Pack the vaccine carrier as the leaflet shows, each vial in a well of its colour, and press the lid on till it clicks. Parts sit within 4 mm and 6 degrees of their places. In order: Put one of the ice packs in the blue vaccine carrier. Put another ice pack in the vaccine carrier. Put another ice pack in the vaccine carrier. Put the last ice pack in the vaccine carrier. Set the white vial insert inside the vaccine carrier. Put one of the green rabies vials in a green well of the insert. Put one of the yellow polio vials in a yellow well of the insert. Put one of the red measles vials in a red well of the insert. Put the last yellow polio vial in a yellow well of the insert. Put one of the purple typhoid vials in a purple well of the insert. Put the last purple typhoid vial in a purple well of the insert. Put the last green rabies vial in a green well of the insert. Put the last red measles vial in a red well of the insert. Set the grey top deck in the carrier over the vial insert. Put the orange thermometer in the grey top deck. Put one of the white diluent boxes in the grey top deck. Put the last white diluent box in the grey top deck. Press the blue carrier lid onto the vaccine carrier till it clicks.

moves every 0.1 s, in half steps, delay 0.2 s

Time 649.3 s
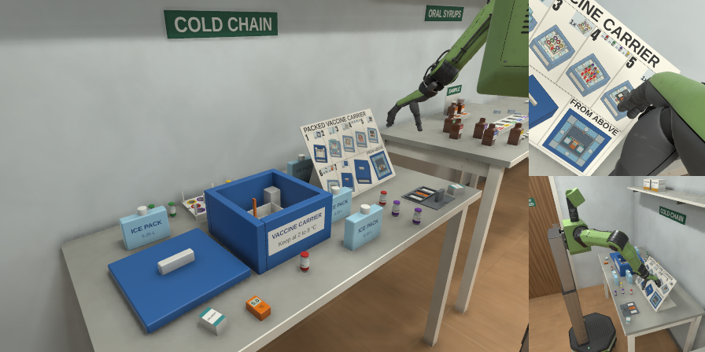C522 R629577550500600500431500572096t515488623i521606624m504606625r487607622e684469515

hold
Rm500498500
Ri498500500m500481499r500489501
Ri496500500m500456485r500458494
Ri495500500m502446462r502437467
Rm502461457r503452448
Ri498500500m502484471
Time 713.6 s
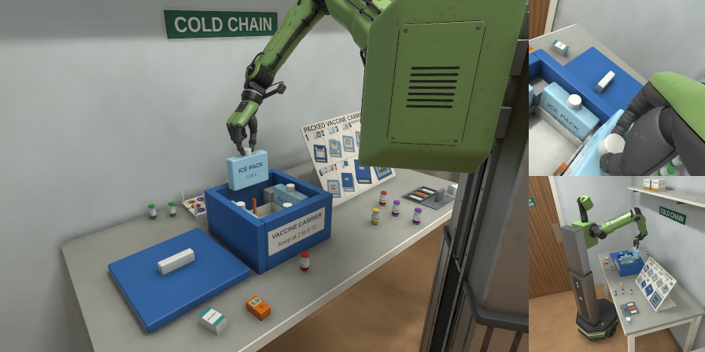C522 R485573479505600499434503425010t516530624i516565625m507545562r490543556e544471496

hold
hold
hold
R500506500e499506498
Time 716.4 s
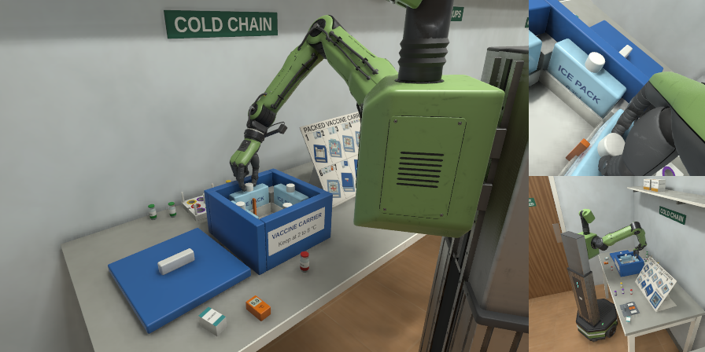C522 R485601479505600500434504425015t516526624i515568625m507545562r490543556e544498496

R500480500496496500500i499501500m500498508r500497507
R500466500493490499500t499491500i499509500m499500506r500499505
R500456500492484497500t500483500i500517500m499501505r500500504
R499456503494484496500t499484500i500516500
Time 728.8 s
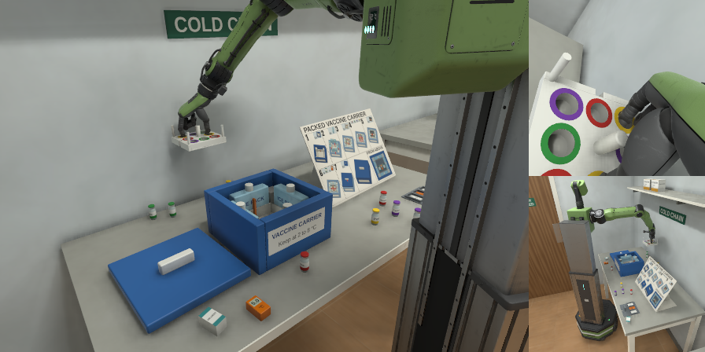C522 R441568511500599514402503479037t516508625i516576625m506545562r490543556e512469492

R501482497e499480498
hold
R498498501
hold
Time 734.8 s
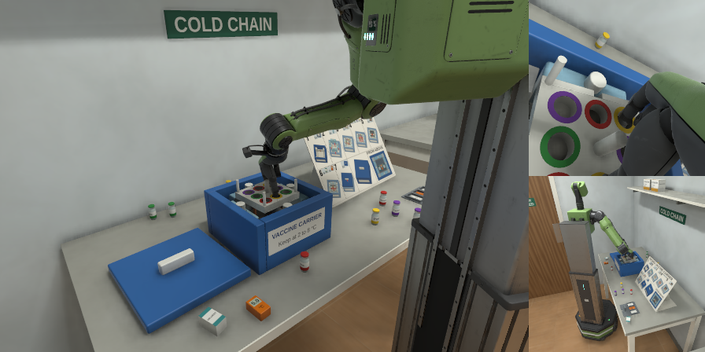C522 R502601465511599499476504597037t514507624i516575625m506545562r490543556e569539473

R501524497t502521499i501480496e499532503
Re500514500
hold
hold
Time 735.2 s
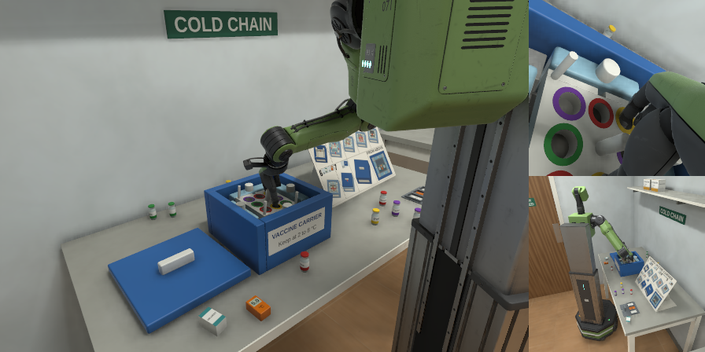C522 R502607464511599500476503597037t515508625i515575625m506545562r490543556e568546474

R500500500
hold
R500500500
R502500499500502500500
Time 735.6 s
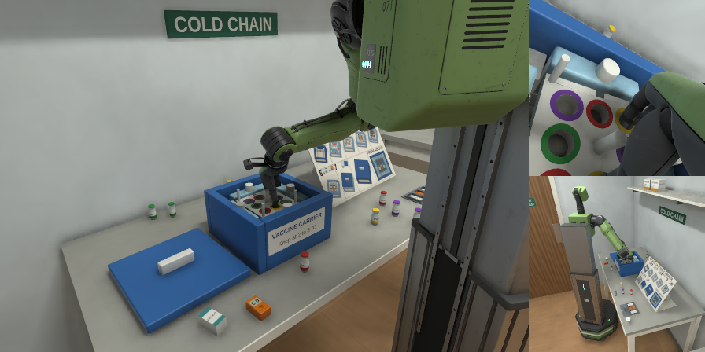C522 R502606465511599500476503597037t515508625i515576625m506545562r490543556e568546474

hold
hold
hold
R500504500
R500518500e500516500
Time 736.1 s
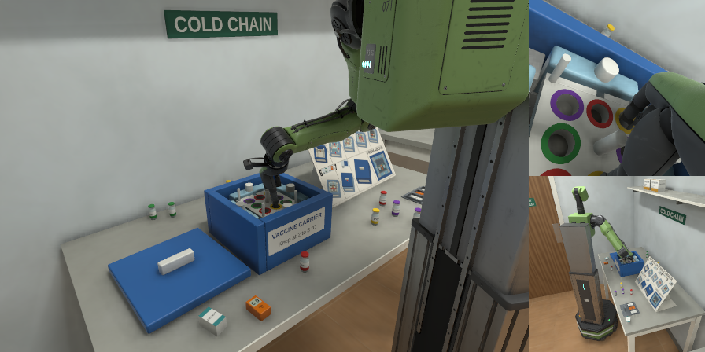C522 R503606465511599500477503597037t515508625i515576625m506545562r490543556e568546474

R500534500e500534500
R501542497e500544500
R501538497e501542502
R499526498e500528500
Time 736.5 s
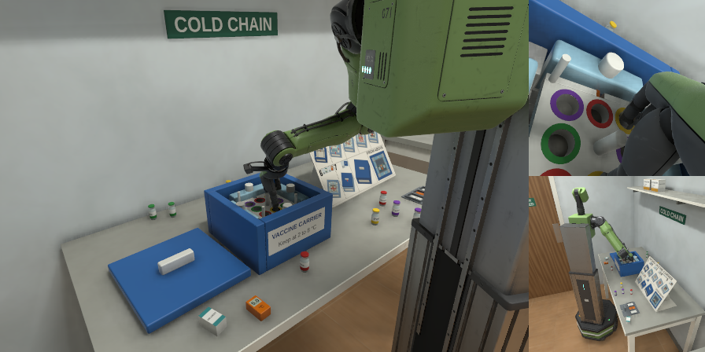C522 R503611465511599500477503597037t515508625i515576625m506545562r490543556e568552474

R500510500e500512500
hold
hold
hold
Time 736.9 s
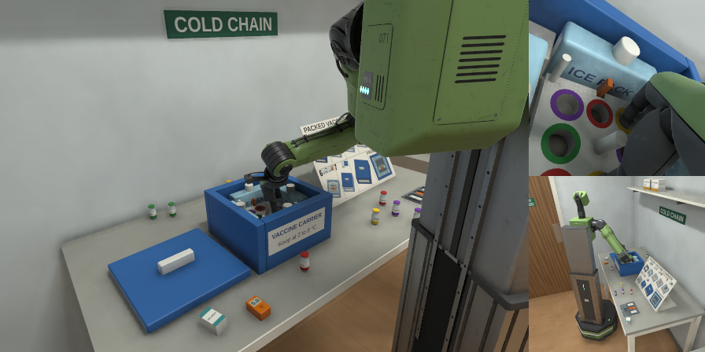C522 R502616465511599500477503597037t515508625i515576625m506545562r490543556e568555474

R500502500
R500508500e500508500
R499522498e500524500
R501534497e500538500
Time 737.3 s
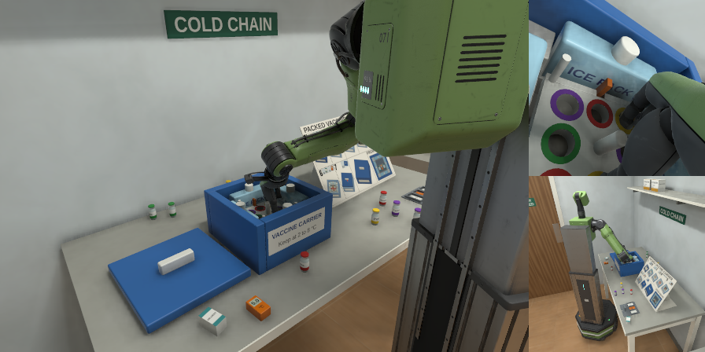C522 R503616465511599500477503597037t515508625i515576625m506545562r490543556e568555474

R501538497e500540500
R500528500e500530500
hold
hold
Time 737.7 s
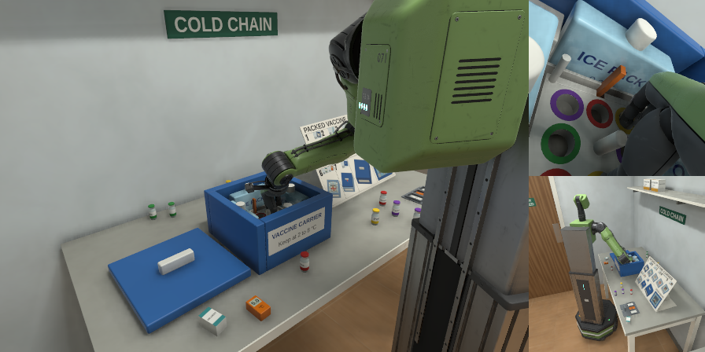C522 R503623465511599500477503597037t515508625i515576625m506545562r490543556e568561474

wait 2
R500502500t500518499i502481496
Rt500508500i501491499
R500502500t500499500i500501500
Rt500498500i500502500
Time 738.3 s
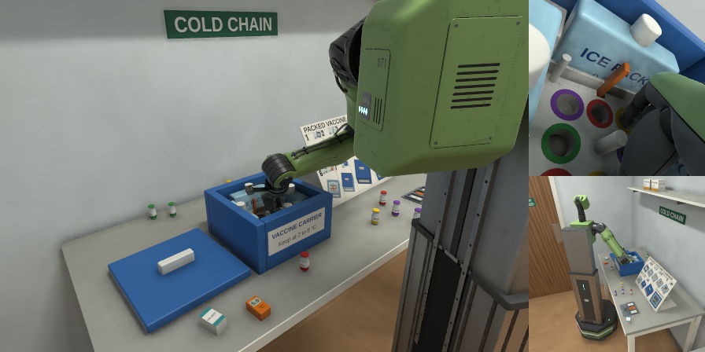C522 R503624465511599500477503597038t515508625i514576625m506545562r490543556e568563474

Rt500497500i500503500
R500500500t500496500i500503500
R500486500503500501500t501494500i501512500m500499504r500499503
R501470497503500503500t501504499i501496500m500499512r500498510
R497458493504508509500t500510500
R492452486503516516500t500511500i500489500r500499506
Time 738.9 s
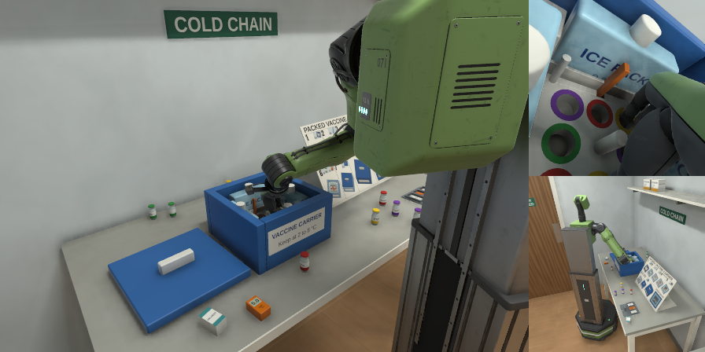C522 R502623465511599500477502597046t515502625i514583625m506544563r490542557e568563474

R479444477498522525500t500512500
R471438469495518528500t500510500i500496500
R466444469497494517500t500499500
R464456474503464497500t501503500i501492499m500500499r500500499
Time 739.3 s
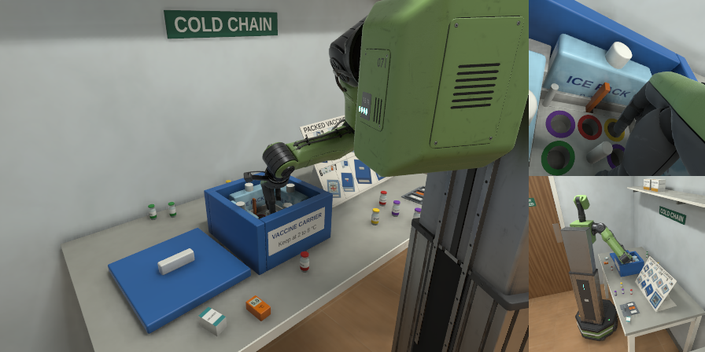C522 R499611461497600500489499599027t515516625i515574626m506543574r490540566e565562476

R462466478510438478500t500503500i500499500m500500501r500501500
R457468482517426468500t500505500m500500501r500501500
R446460491523424468500r500500501
R435452503526432475500r500499500
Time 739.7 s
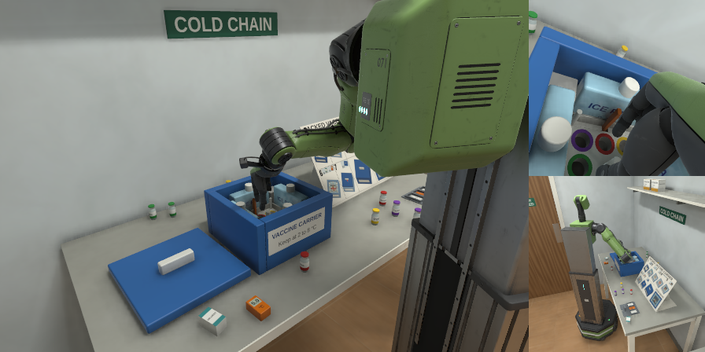C522 R492602456502600503460498592022t515520625i516570625m506543574r490541566e558563476

R421450514523452488500
R406456520516476502500
R390466528505500511500
R382478535497516517500m500500499
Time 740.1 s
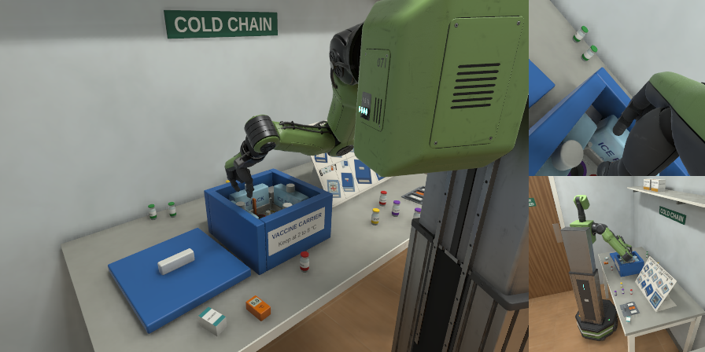C522 R477592458511597522426493567021t515521625i515571625m506543575r490540566e545565475

R378492546490532518500
R381506558485542515500
R391530569483546512500
R399550578483544510500
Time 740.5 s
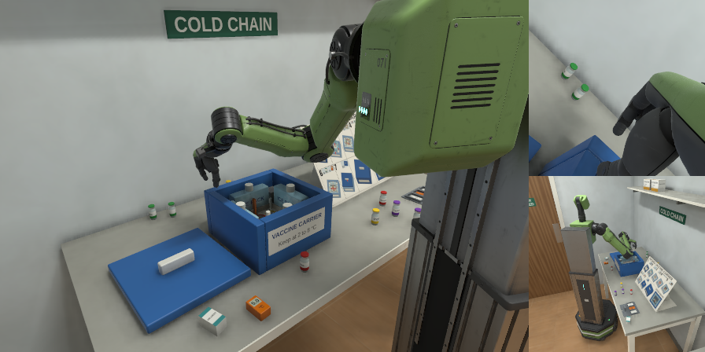C522 R453589466505598518438489577021t515521625i515571625m506543574r490540566e527568469

R408566583483538512500
R416570582485532515500
R429568576486528524500
R440558566490522531500
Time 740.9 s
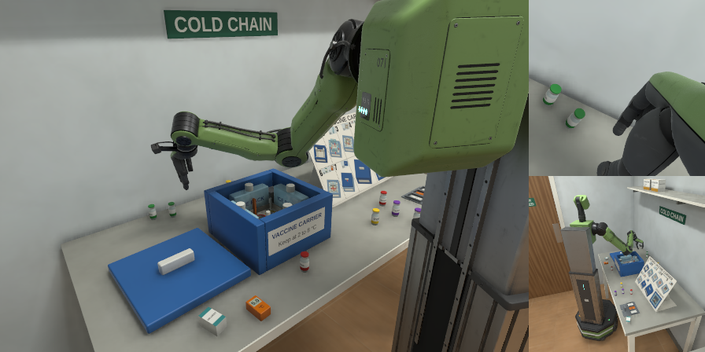C522 R431600481501600504463497593021t515521625i515571625m506543574r490540566e512566462

R458544547493516529500
R475528531495512524500
R489514516
hold
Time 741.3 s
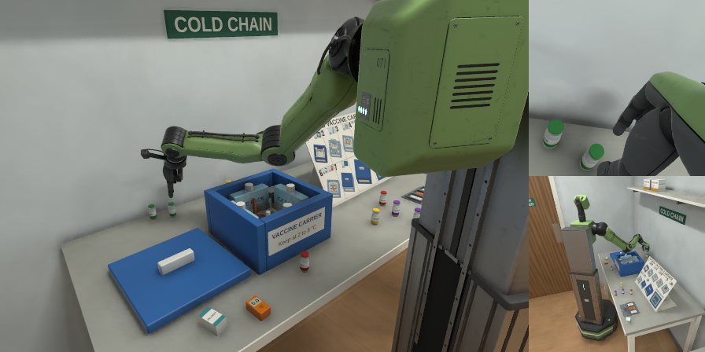C522 R419610492484599498477498597021t515521625i515571625m506543574r490540566e507565461

hold
hold
hold
R500512500498500501500
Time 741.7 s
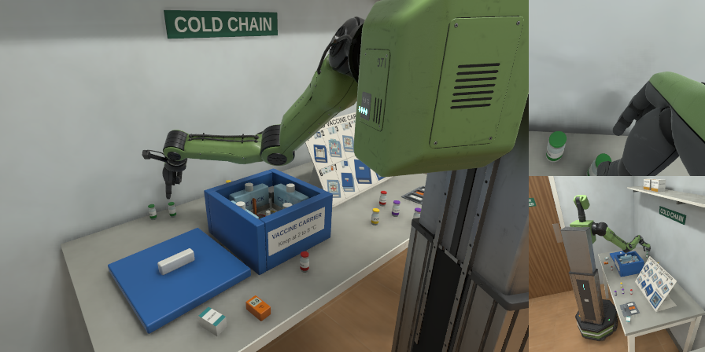C522 R418611494480598498479498598021t515521625i515571625m506543574r490540566e508565461

R500526500
R500538500498498501500
R502542499498496501500t500505500i500496500
R502538499498496501500t500506500i500495500
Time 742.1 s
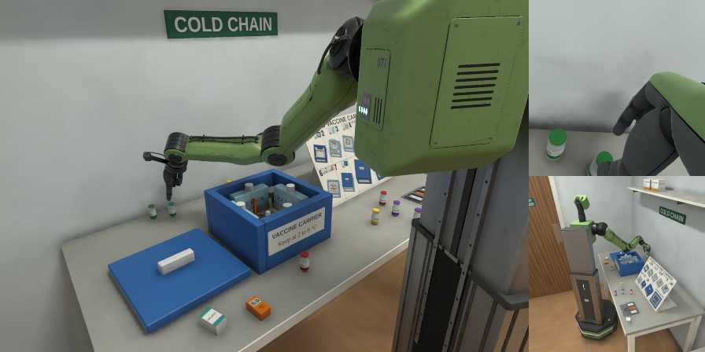C522 R418615494479598497478499598021t515521625i515571625m506543574r490540566e508565460

R500528500t500506500i500495500
R500514500t500505500i500495500
R500504500500500500500t500505500i500495500
Rt499505500i500494500
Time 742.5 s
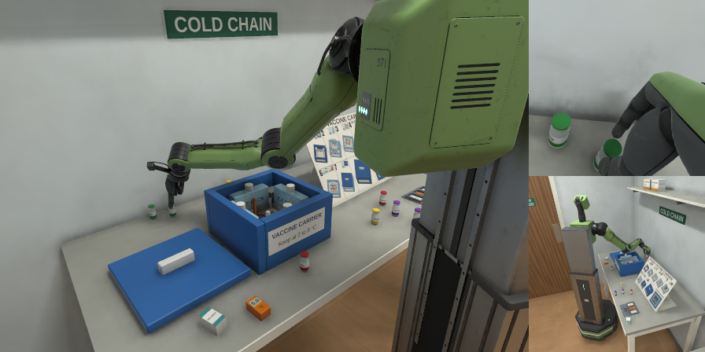C522 R418622494479598495476500597012t516528625i515566626m506543574r490540566e508566459

Rt499500500i500496500
Rt500504498i500495498
Rt501510497i501492497m500500498r500501498
Rt502514496i502490496m500500497r500500497
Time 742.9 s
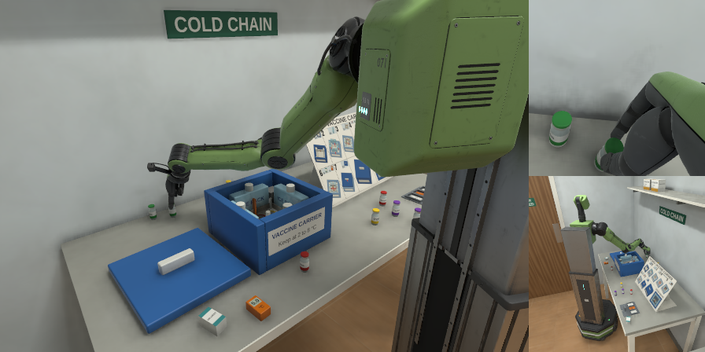C522 R418622494479598495476500597008t515529625i515562626m506543574r490540566e508566459

Rm500500497r500500497
Rt501512497i502489497m500500497r500500497
R499492498m500500497r500500497e500492500
R499478498m500500497r500500497e500478500
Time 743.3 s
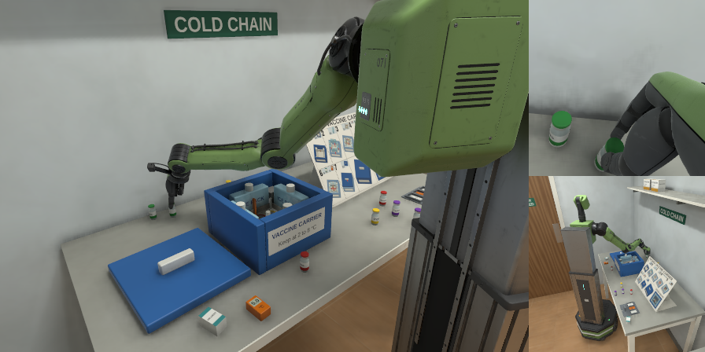C522 R418622494479598495476500597006t515531624i516562625m506544571r490540563e508566459

R500460500e500464500
R500448500m500500497r500501497e501456502
R502442499e501454502
R502448499m500500497r500501498e501454502
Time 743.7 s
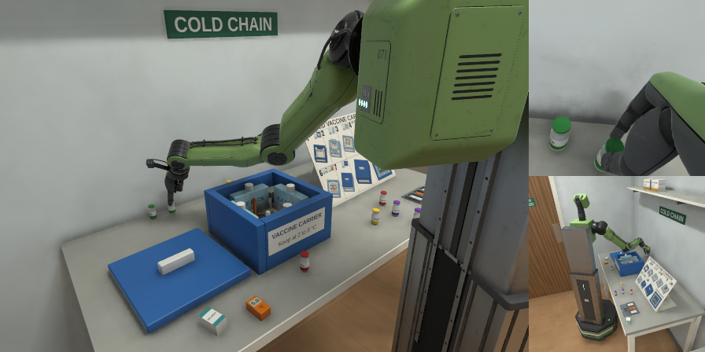C522 R418616494479598495476500597006t515532624i516562626m506544568r490540559e508560459

R501452502e500454500
R500454500m500501498r500501499e498454501
R500452500e500454500
R502454499e500454500
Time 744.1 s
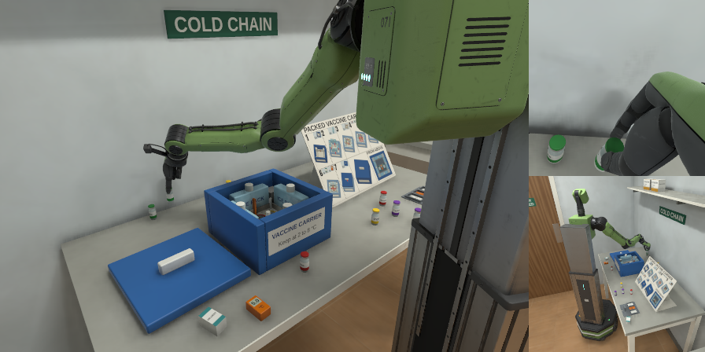C522 R418605494479598495476500597006t515532624i516562626m507544564r490542557e508550459

R500456500e499454498
R500464500e498456496
R500476500e498468496
hold
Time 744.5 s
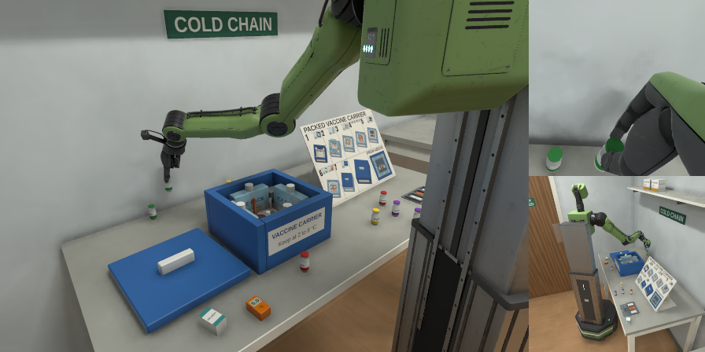C522 R418596494479598495476500597007t515532624i516562626m507545563r490542556e508540459

hold
hold
hold
R513494490500504500500
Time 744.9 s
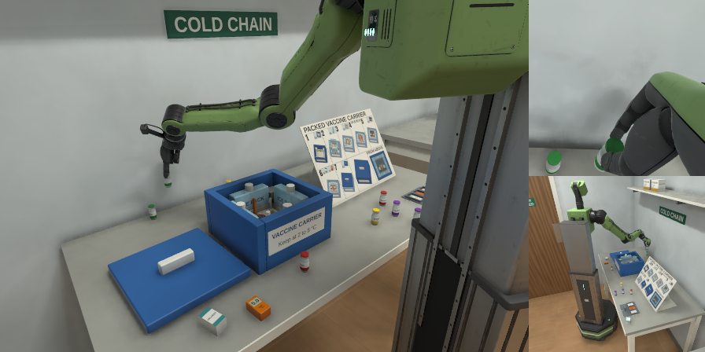C522 R418594494479598495476500597007t515532624i516562626m507545563r490542556e508538459

R530488480500508500500
R557478461500514500500
R579468447500518500500
R598460434502518499500
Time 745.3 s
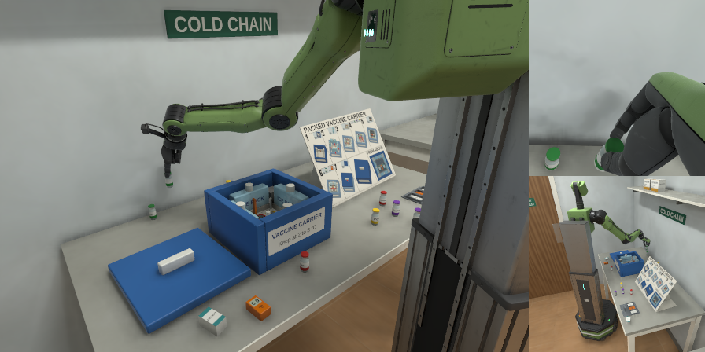C522 R422593491479598496480500598007t515532624i516562626m507545563r490542556e514541461

R609456429502514499500t502511497m500500499r500501499
R610458429503506501500
R610462433503498501500
R607476441503490501500
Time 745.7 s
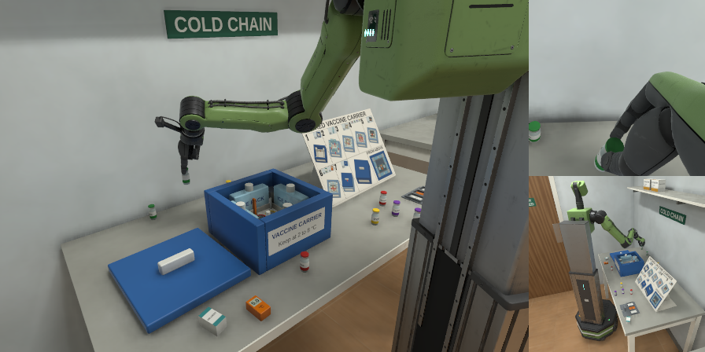C522 R440585480478598499490499600007t515532624i516562626m507545563r490543556e527543465

R601494450502482499500
R592512461499478498500
R585524470497476497500
R581534479498474495500
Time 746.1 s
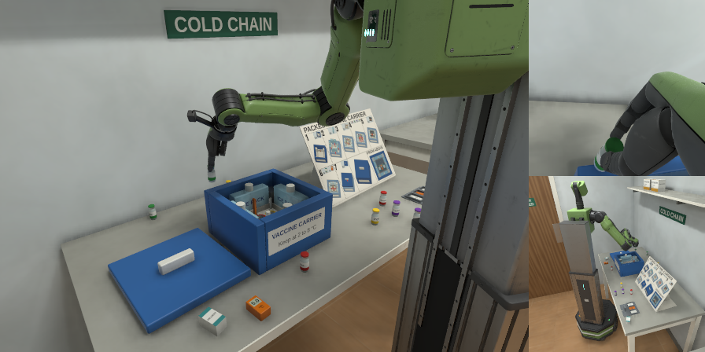C522 R464580467477597500482496598007t516531624i516562626m507545562r490543555e549538475

R575544486496468491500
R563556485493456490500
R552566479489446490500
R540566476488444492500
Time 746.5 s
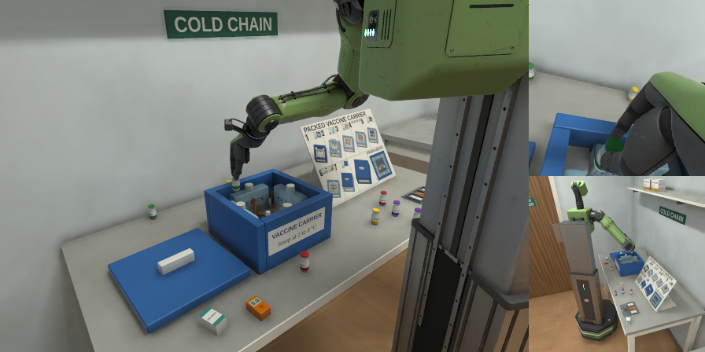C522 R481588463482598493462499592007t516531624i516562626m507545562r490543555e563526483

R529560476488448497500
R520548480489456500500
R515538485490460502500
R511530486494462505500
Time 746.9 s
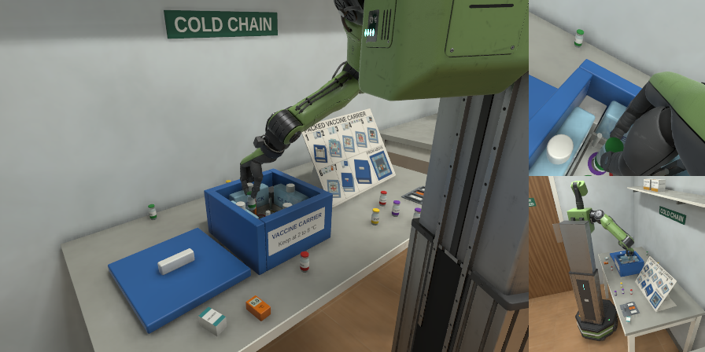C522 R488600458491598480430508571007t516531624i516562626m507545562r490543555e569521485

R507526490498460505500
R505522491503458507500
R506516493508456507500
R504512494508462507500
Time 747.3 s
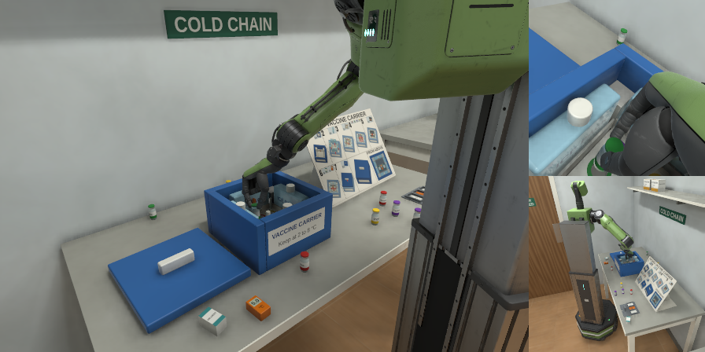C522 R491607456494597475413507548007t516531624i516562626m507545562r490543555e571520485

R502508495507472506500
R501504497504484505500
hold
hold
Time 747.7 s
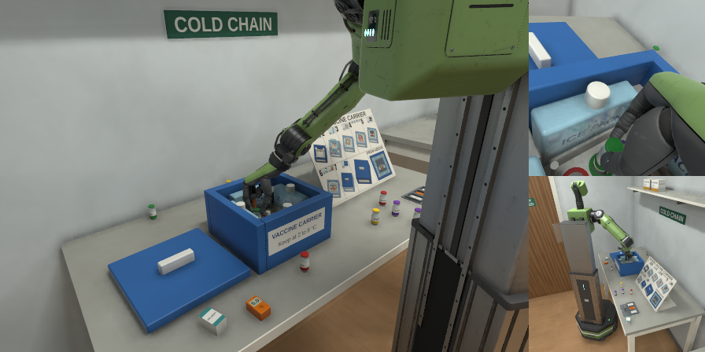C522 R491609455495598479403501526007t516531624i516562626m507545562r490543555e572520485

hold
R501502502500496500500
R503504503501494502500
R502510504501498502500
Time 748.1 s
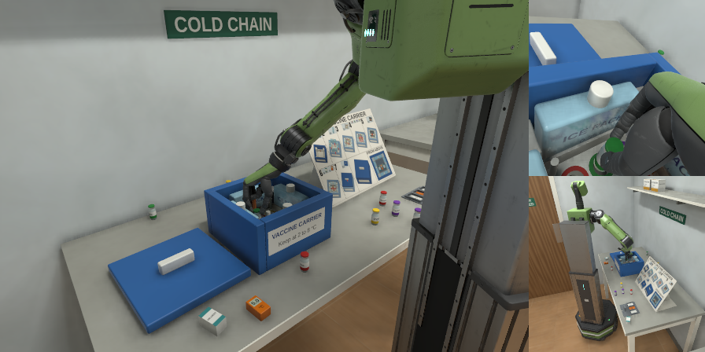C522 R491609455495598479403500523007t516531624i516562626m507545562r490543555e572519485

R500516500500506500500
R499520498500510500500
R501522497500510500500
R500514500
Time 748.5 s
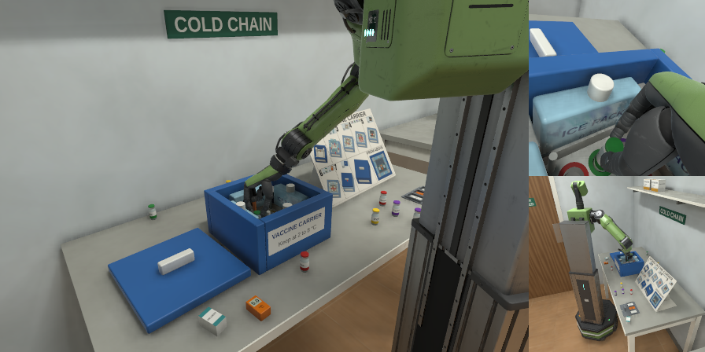C522 R492612455494598480403500525007t516531624i516562626m507545562r490543555e574523482

hold
R500500500
hold
hold
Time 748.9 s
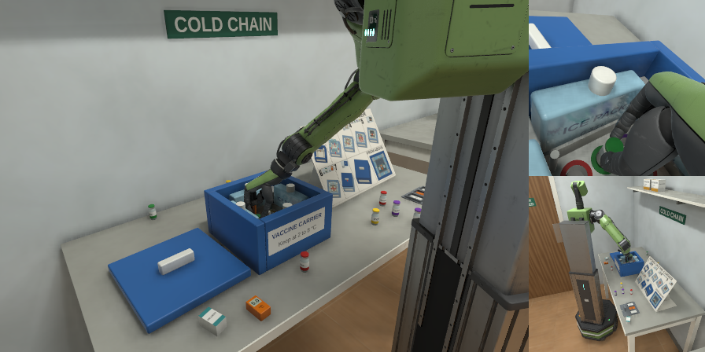C522 R492614455494598480404500528007t516531624i516562626m507545562r490543555e575525480

hold
R500502500t501506498i501494498
Rt499500500i500499500
Rt500499500i500502500
Rt500498500i500503500
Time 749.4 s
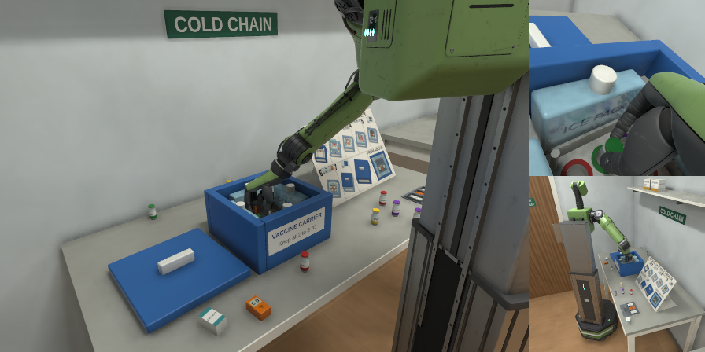C522 R492615455494598480404499528009t516530625i516563626m507545562r490543555e575525480

Rt500497500i500504500
R500498500t500495500i500504500m500499503r500499502
R500486500m500499507r500499505
R500472500501498497500i499503500m500498507r500499505
R500458509507500492500t499497500i499504500m500500506r500499505
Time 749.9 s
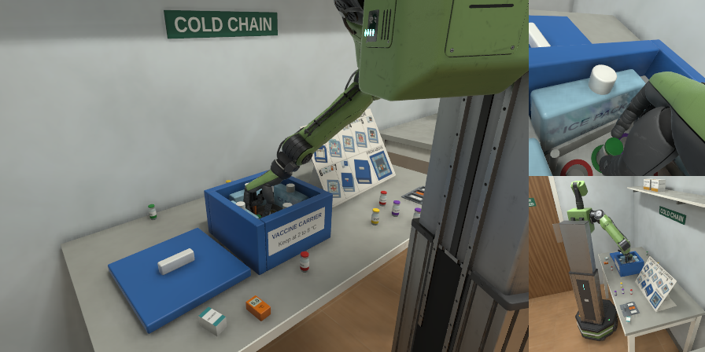C522 R492614455494598480404500528015t516526625i516568626m507544564r490543557e574524481

R497452519516504486500m500500505r500499505
R488448527519508489500m500501503r500499504
R478446530520512491500t500499500m500500502r500499503
R471448533518516496500
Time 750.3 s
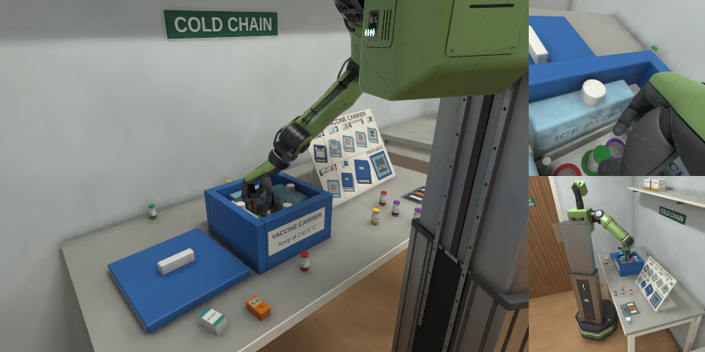C522 R492607457499599485404503528019t515523625i515572626m507543572r490541563e569517487

R465452535518520501500
R463456541517524503500
R460458548515528509500
R458468563512536512500
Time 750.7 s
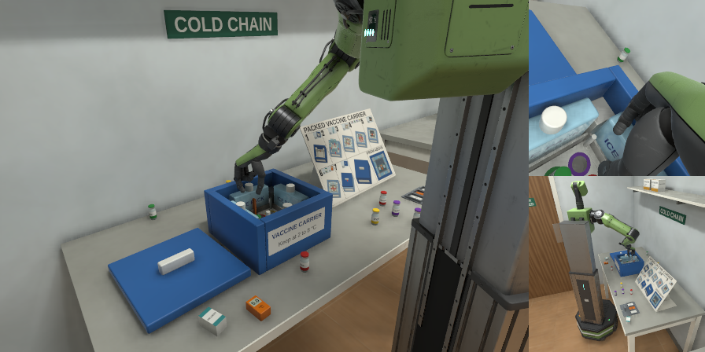C522 R486596465501600498408502539020t515522624i515572626m507543574r490540566e558507494

R455480580511542515500
R454494597510548517500
R454506613508552518500
R461528618506556517500
